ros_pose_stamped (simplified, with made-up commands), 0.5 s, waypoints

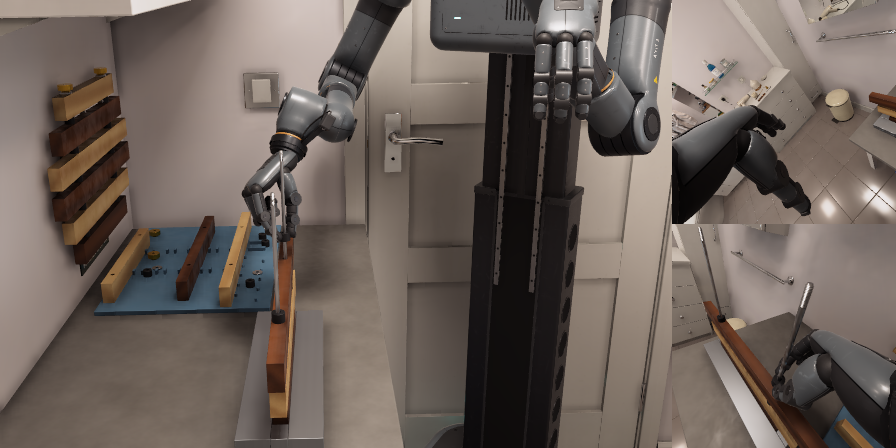R 508 -212 213, 13 39 -91, 90 -44 -6, 5, tips 16 31 124, 25 60 125, 6 45 67, -13 41 60. L 509 216 464, 0 0 -100, -94 -33 0, 96, tips 17 13 122, 29 -106 123, 6 -107 125, -18 -107 121. Camera 1424 490 627, -79 -51 -33, -54 84 -2
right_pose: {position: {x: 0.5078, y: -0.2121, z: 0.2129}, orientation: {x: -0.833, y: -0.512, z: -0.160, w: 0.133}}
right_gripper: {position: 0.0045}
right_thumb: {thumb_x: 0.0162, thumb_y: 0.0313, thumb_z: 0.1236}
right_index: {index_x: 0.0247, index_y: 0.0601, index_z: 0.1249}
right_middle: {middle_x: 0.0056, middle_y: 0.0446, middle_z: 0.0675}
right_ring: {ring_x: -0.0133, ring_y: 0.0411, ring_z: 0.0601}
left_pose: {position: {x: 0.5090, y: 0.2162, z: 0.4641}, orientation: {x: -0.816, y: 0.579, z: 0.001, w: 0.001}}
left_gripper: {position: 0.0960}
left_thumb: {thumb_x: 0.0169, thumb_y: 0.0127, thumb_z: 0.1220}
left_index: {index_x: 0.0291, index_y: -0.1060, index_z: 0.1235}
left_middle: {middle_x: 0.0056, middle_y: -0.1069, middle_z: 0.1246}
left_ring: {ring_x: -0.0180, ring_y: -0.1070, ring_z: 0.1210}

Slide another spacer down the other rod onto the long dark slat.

right_pose: {position: {x: 0.5075, y: -0.2116, z: 0.1820}, orientation: {x: -0.834, y: -0.511, z: -0.161, w: 0.132}}
right_gripper: {position: 0.0080}
right_thumb: {thumb_x: 0.0164, thumb_y: 0.0285, thumb_z: 0.1239}
right_index: {index_x: 0.0248, index_y: 0.0631, index_z: 0.1255}
right_middle: {middle_x: 0.0056, middle_y: 0.0446, middle_z: 0.0674}
right_ring: {ring_x: -0.0132, ring_y: 0.0411, ring_z: 0.0600}
left_pose: {position: {x: 0.5088, y: 0.2160, z: 0.4641}, orientation: {x: -0.816, y: 0.578, z: 0.001, w: 0.001}}
